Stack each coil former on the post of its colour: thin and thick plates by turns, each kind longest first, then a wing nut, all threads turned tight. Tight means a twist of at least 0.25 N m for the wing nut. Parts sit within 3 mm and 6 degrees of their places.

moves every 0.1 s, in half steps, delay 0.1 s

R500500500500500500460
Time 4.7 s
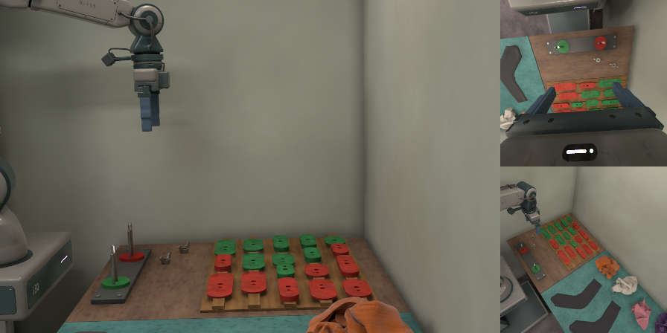C509 R444531613500600500501500600110e362459584

R504504503500498500460
R509512509500494500460
R519526519501484502483
R529540530502472504500
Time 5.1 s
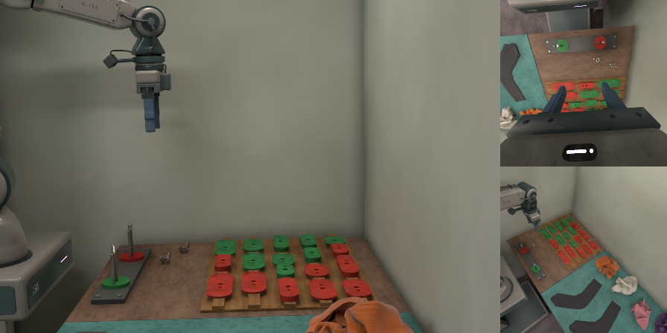C509 R446534615500600500495500600061e365459585

R541556544501454506500
R552570554499436507500
R559580559498420508500
R562582560498410510500
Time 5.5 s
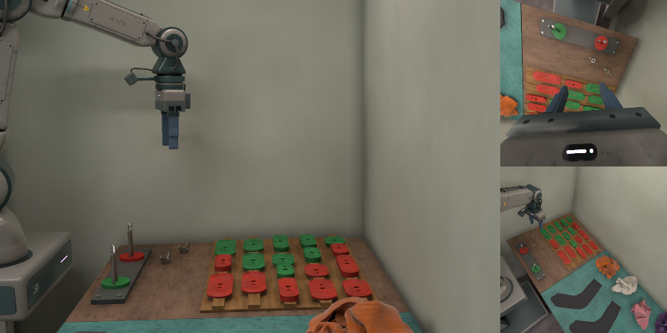C509 R456547625495600498454499589061e383462591

R562582560498406510500
R562584560496404509500
R562584560494408506500
R561584558494416506500
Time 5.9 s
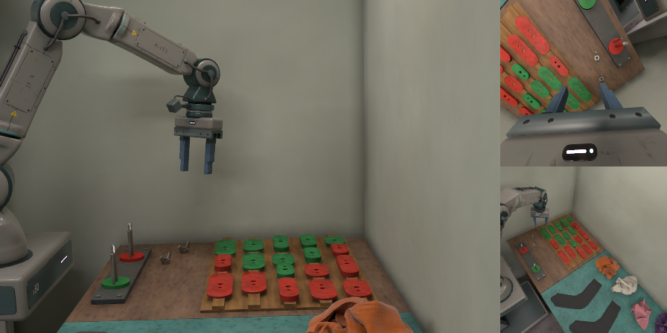C509 R469565638491599490409496540061e407473599

R558582553495432503500
R553582549494450501500
R546580544497470499500
R540580537499486498500
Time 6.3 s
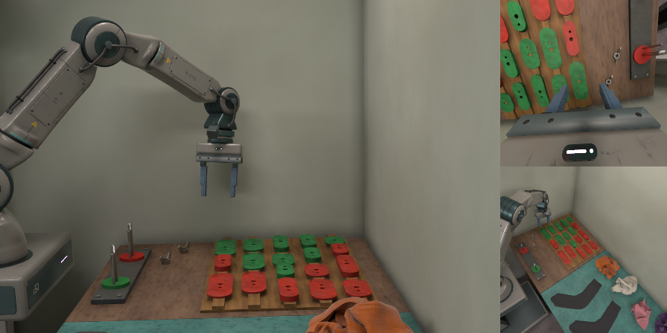C509 R480582648494598483400494503061e422487608

R530578527
R519574519
R510560510
R504540503
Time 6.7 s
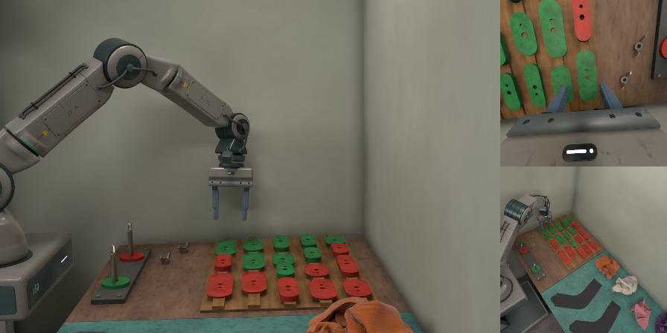C509 R485597653495598483400495501061e430497614

R502520499
R499508498
hold
hold
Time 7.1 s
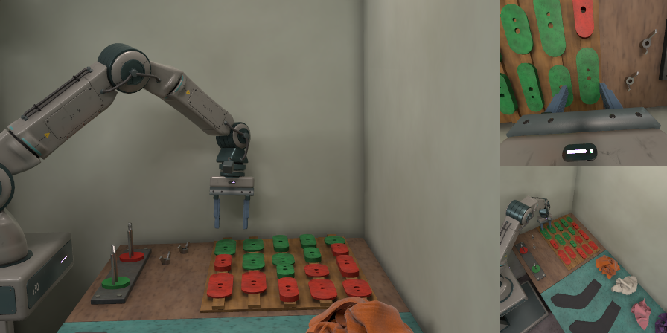C509 R485600653495598483400495502061e430498614

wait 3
R495500496
R489502492
R484514488
R483524489500498500500
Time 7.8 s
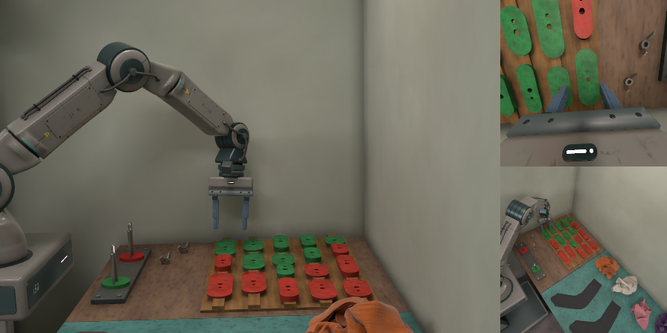C509 R484601652495598483400495502061e430497613

R486524491
R493518495
hold
R499504498
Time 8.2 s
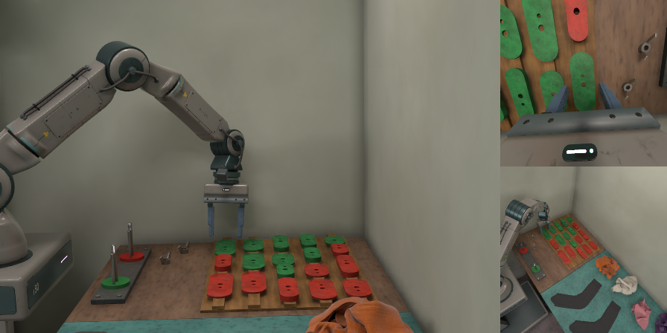C509 R482605650495598483400495501061e430497613

hold
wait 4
R500506500
R500514500
R500526500
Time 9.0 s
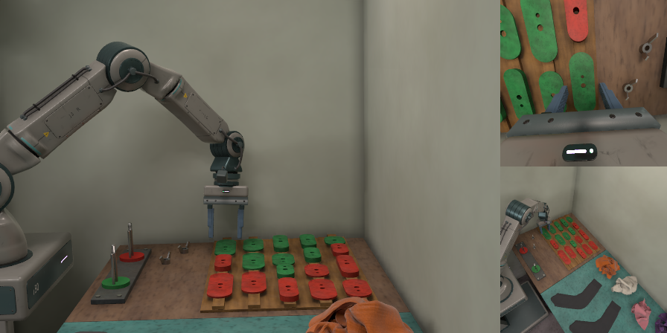C509 R481606650495598483400495501061e430498614

R499534498
R500530500
R500520500
R500510500
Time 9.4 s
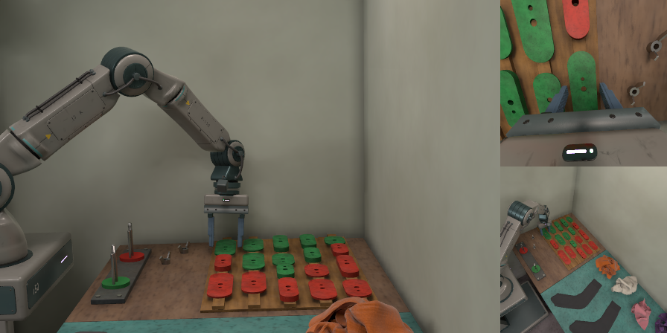C509 R481612650495598483400495501061e432501615

R500504500500498500481
hold
hold
hold
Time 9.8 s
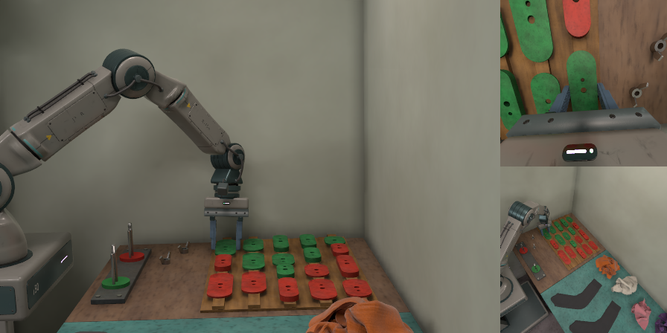C509 R481613650495598483400495500051e432501615

R500498500
R500488500
R499476498
R492456489
R485442476
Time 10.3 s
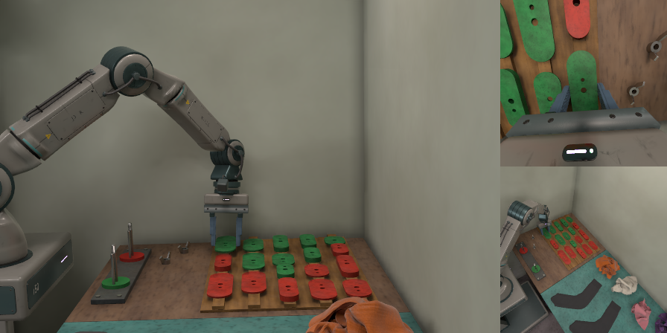C509 R481608649495598483400495500051e431498614

R471438454
R457446432499502503500
R445456414
R437464404
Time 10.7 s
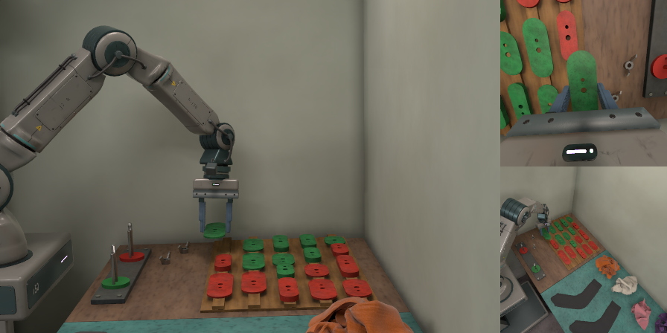C509 R473597637495598483400495501051e422485605

R433470400500502500500
R432472398
R434472397
R435472399
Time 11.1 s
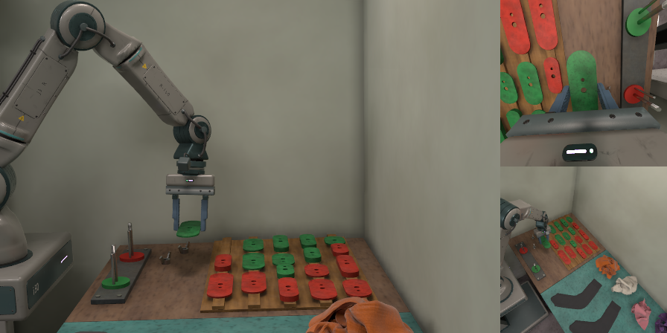C509 R458591616495598483400495501051e408472593

R435472399
R437474402
R446480416
R454488431
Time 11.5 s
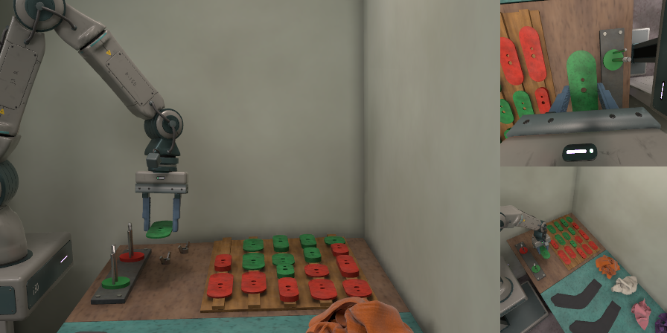C509 R445586596495598483400495501051e392465586

R470494452
R481496469500502500500
R491498487
R495500496
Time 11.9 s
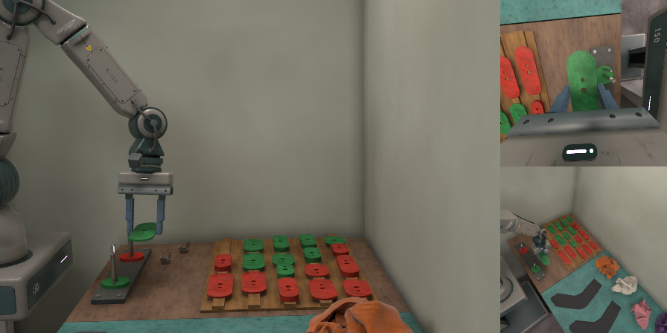C509 R440585589494598483400495502051e386463584

hold
hold
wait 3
R493502499
R481504499
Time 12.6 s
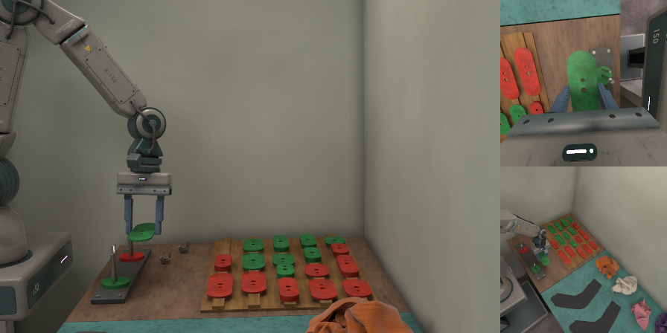C509 R440586589494598483400495502051e386463584

R465506498500498500500
R449508498
R442510497500498500500
R443512499
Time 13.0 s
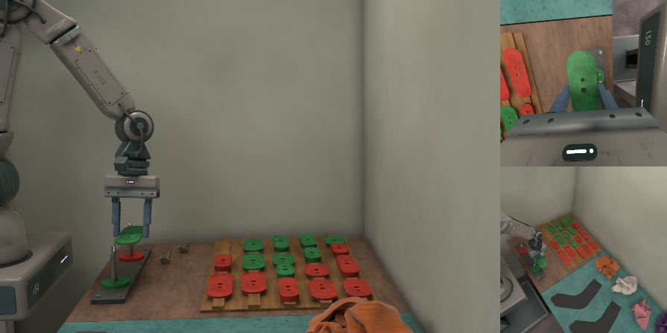C509 R430587589495598483400495501051e380461585

R456508498
R472506499
R486506499
R496508500
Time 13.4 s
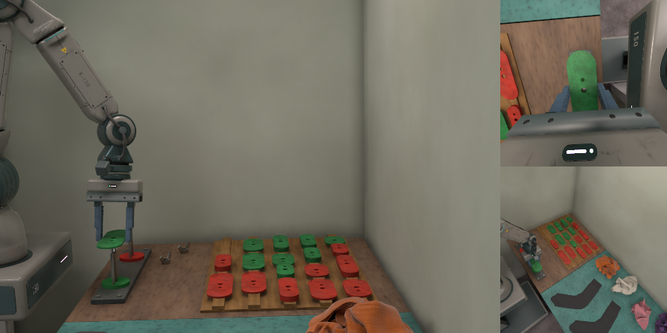C509 R424589589495598483400495501051e377461585

R500510500
R502512499
R500512500
R500508500
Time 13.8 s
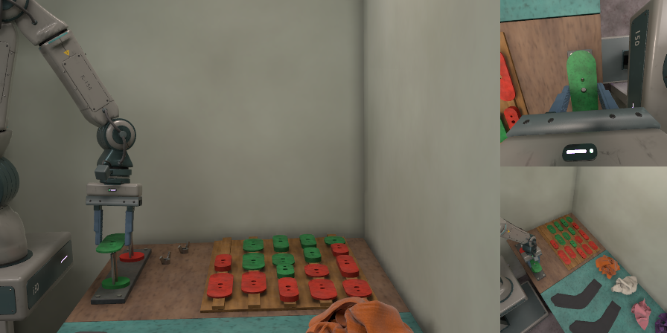C509 R424591589494598483400495501051e379461585

R500504500
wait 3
R500500500
hold
hold
R500506500
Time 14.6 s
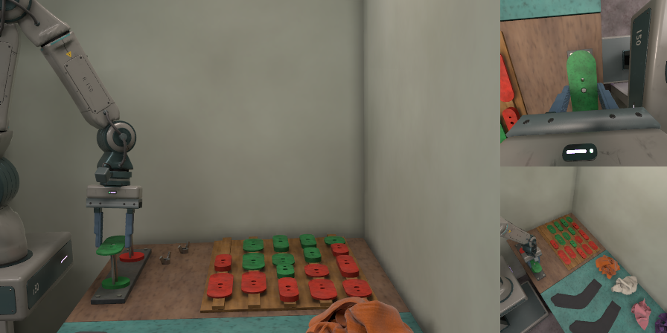C509 R424592589495598483400495501051e380461585

R500516500
R503526501
R503520501
R503510501
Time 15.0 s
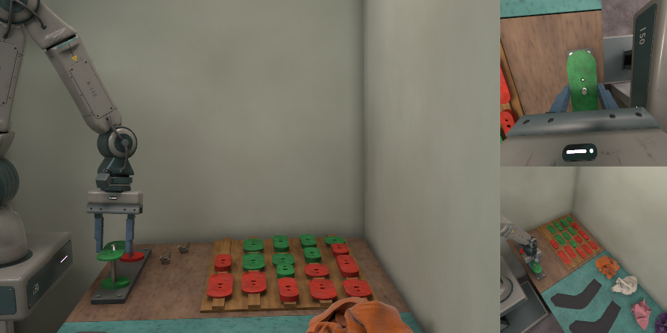C509 R424596589494598483400494501052e385462585

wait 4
R502502499500500500500
hold
hold
R500500500
hold
R502502499
hold
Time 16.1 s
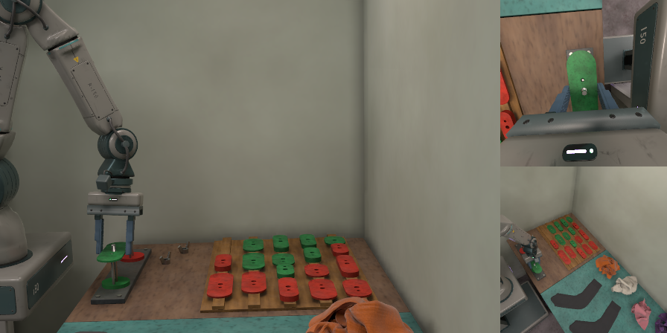C509 R424596589494598483400494501051e385462585

R503502501
R502502499
R503502496
R501502497
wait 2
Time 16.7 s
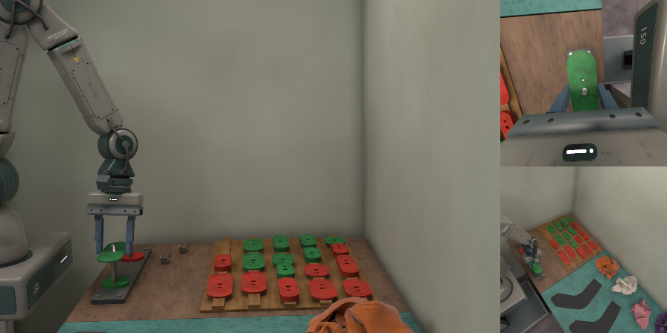C509 R424596589494598483400494501051e385462585

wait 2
R500502500
R501502502
hold
R502502504
R504502503
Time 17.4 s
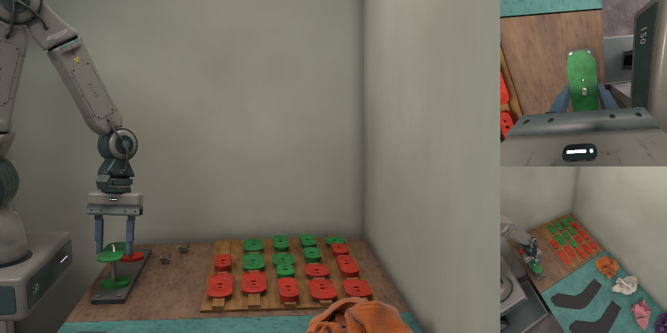C509 R424596589494598482400494501051e385463585

R505502502
R506504499
R506502499
R507502496
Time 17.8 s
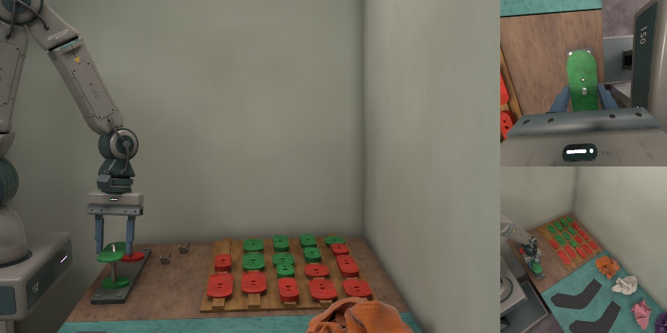C509 R424596589493598483400493501051e386463585

R505502497
R504502498
R502502499
R500502500
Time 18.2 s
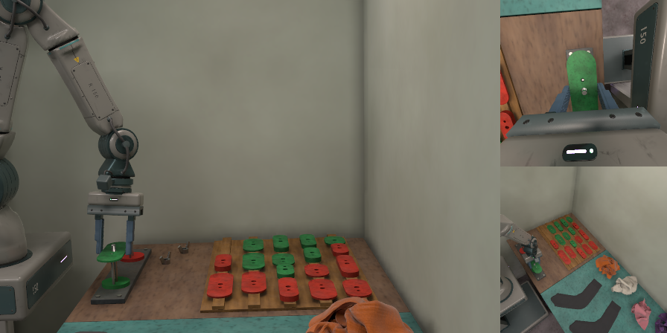C509 R424596589494598483400494501051e385463585

hold
hold
hold
R500502500
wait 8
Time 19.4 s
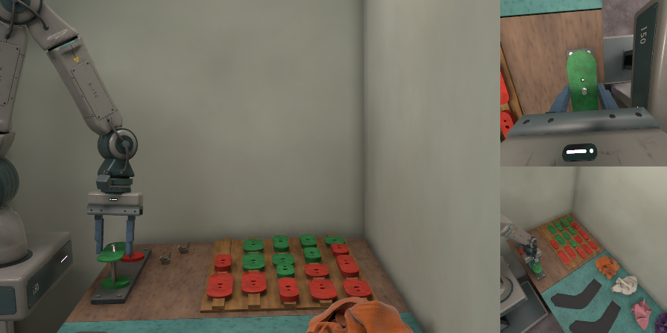C509 R424596589494598483400494501051e385462585

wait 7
R499502503
R498502505
hold
hold
R500502504
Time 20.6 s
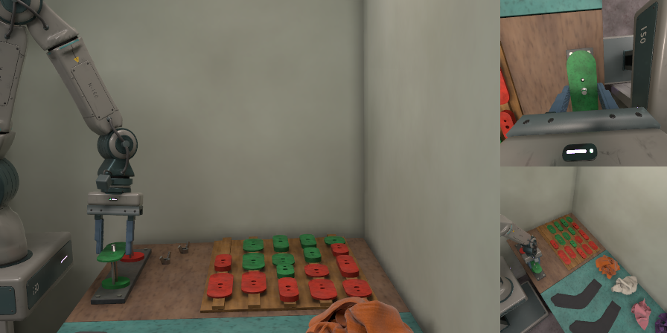C509 R424596589494598482400494501051e385462585

R501502502500500500500
R503502501
hold
R502500499
R502496499
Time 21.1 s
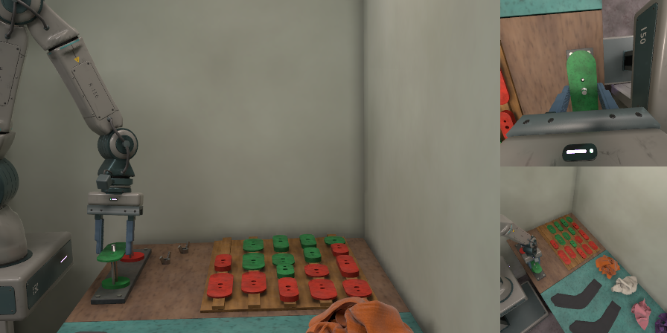C509 R424596589494598482400494501051e385463585

R501494497
hold
hold
hold
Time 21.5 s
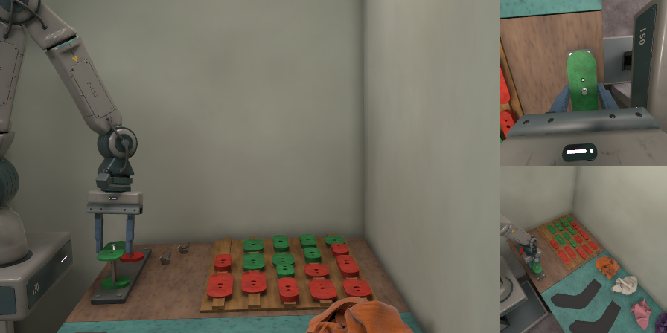C509 R424595589494598482400494501051e384462585

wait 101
R502500499 B499500500
R506500499499500498500 B497500500
R513500500 B493500500
R521500500 B489500500
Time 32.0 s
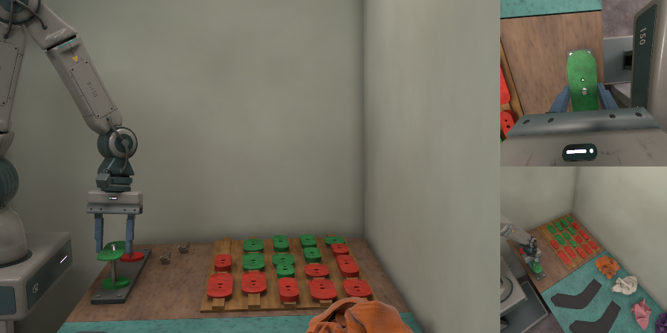C509 R424595589495598482400495501051e384462585

R525500500 B487500500
R527500499 B487500500
R525500500 B488500500
R521500500 B489500500
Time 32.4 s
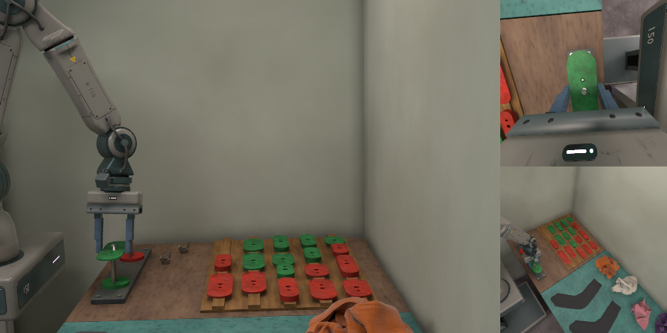C509 R424595589495598482400495501051e382463585

R515500499 B492500500
hold
hold
hold
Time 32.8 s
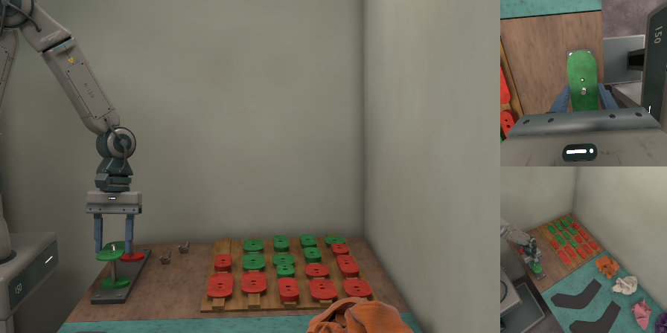C509 R424595589495598482400495501051e381464585

R500508500
R500520500503500501500
R500536500
R500556500
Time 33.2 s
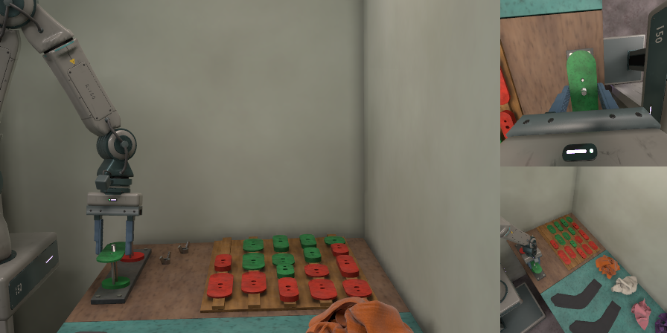C509 R424596589495598483400495501052e385465585

R500560500
R499550498
R499536498
R499522498
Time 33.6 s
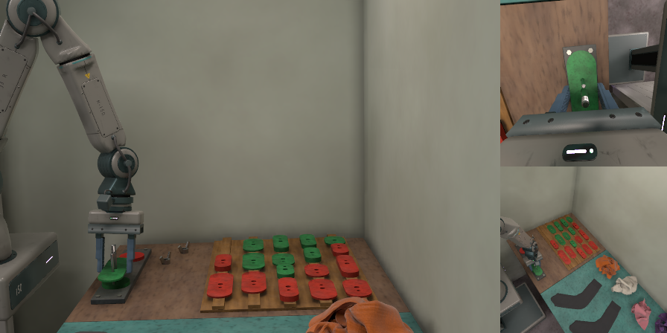C509 R424608589495598483400495501052e396470587

R499510498
hold
hold
R499500498498500501510
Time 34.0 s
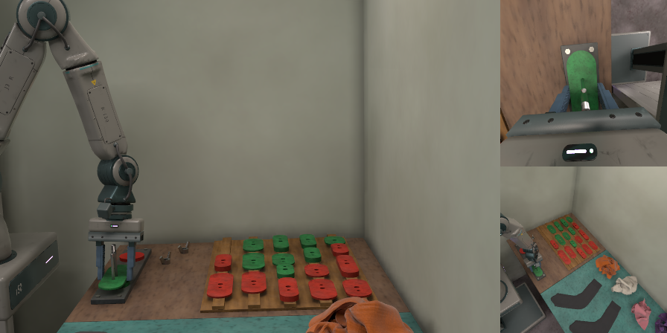C509 R424610589495598483400495501051e397471588

hold
hold
R501500502
R501498502
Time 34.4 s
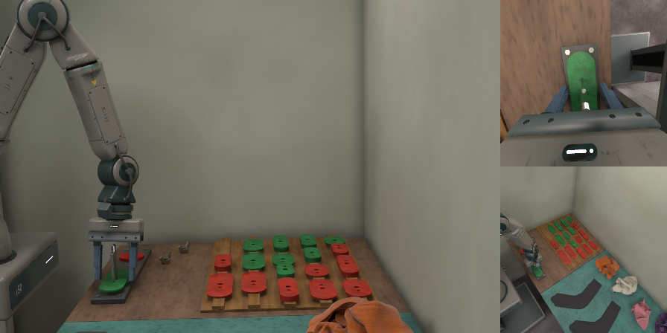C509 R424610588494598483400494501061e397471588

R500490500
R500476500
R500454500
R500434500
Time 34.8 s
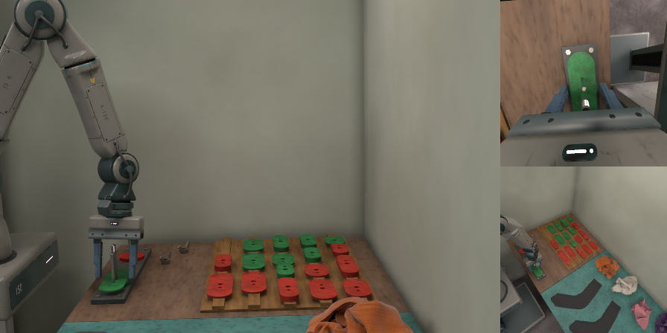C509 R424607589494598483400494501061e392468586

R500420500
R504416503
R524424515
R546440530502500499500
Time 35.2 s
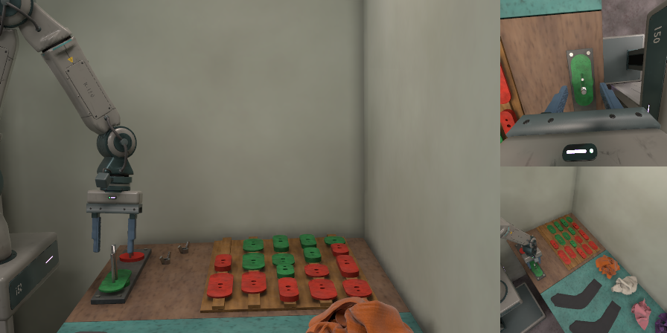C509 R424590589495598482400495501061e376462584

R572470550
R588496562503500501488
R597514566504500500500
R597518566506500499500
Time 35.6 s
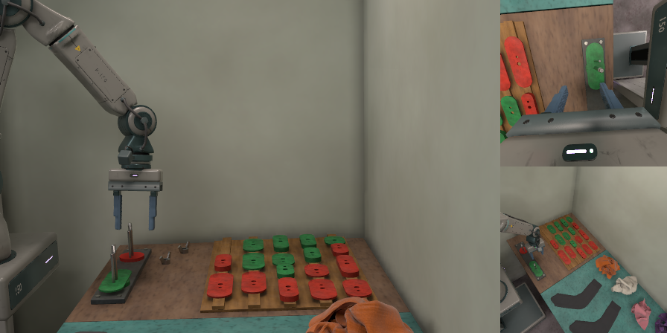C509 R440585599495599484400495501049e388466586

R595520567507500496500
R596524569507500496500
R596526569507500496500
R595524567507500496500
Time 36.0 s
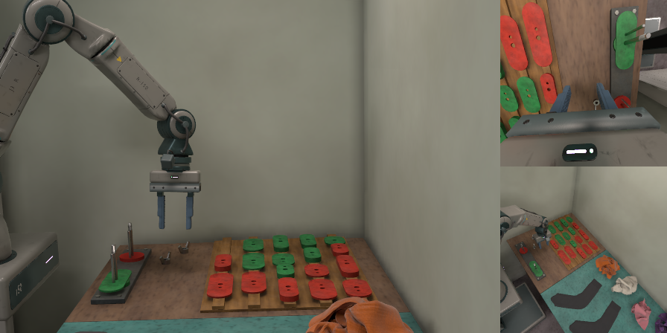C509 R460590613496599489400496501049e405476590

R595524567507502496500
R595524567508502498500
R597524566508500498500
R597524566507500496500
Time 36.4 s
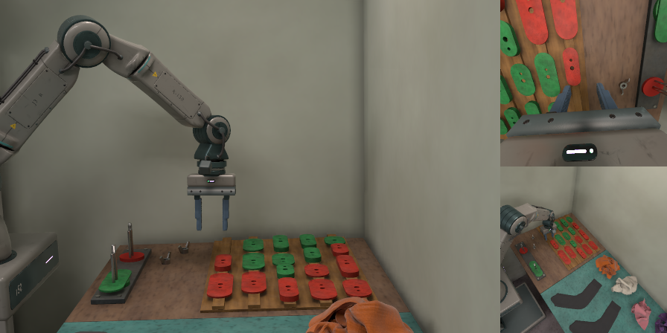C509 R480594627497600494400497501049e420489596

R595524567507500496500
R593524568507500496500
R590526563505500497500
R584526559505500497500
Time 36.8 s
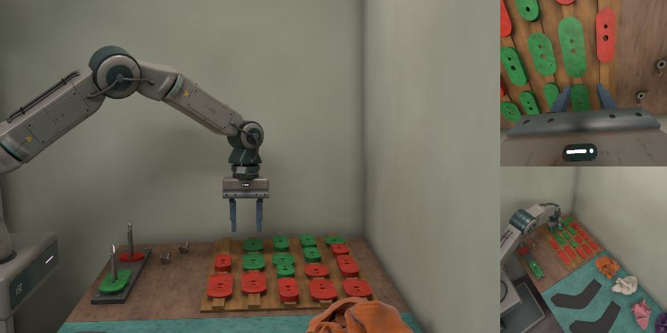C509 R500599641499600498400499501049e432507603

R574528553
R562528544
R544522531
R527514517
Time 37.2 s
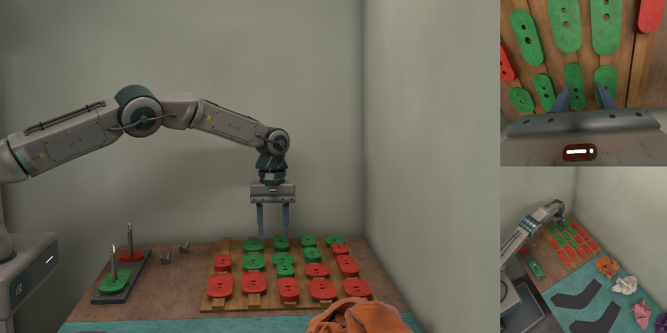C509 R514605651499600500400499502049e439528612

R513504507
R504502503
hold
hold
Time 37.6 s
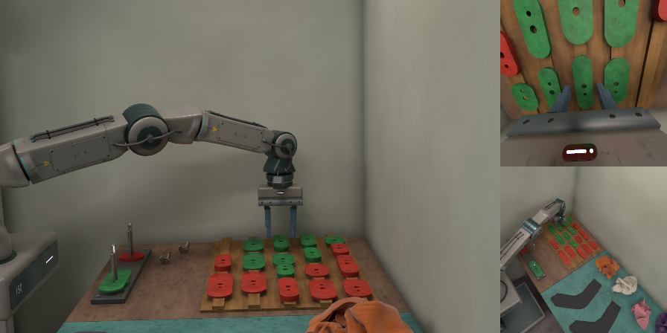C509 R517606652500600500400500502049e439532614

hold
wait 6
R499504498
R499508498
R499516498500498500500
